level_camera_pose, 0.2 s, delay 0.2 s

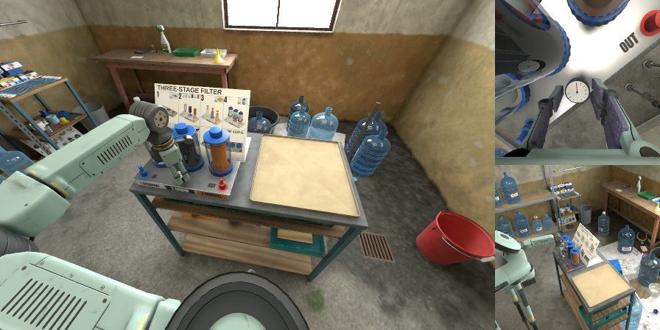R -249 480 442, 1 99 10, 59 7 -80, 48. Camera 557, 0 70 71, 100 0 0
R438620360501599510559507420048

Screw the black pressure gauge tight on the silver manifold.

R438620360502599511499511401038
